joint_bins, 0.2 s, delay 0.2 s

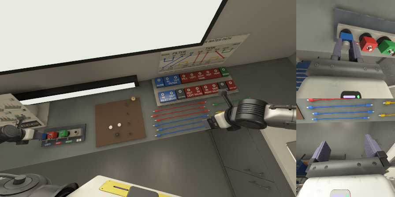R joints -46 139 18 135 84 -37 46, 370 -269 332, 7 5 -100, 52 -85 -1, 94. L joints 13 97 -91 88 127 -15 -18, 103 695 107, 1 0 -100, 34 -94 0, 23. Torso joints 614. Base. Head 12 69. Camera 215 12 837, 36 8 -93, 21 -98 0

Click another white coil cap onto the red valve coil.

128 128 128 128 129 128 128 255 135 128 122 128 125 127 130 103 127 128 128 128 128 128
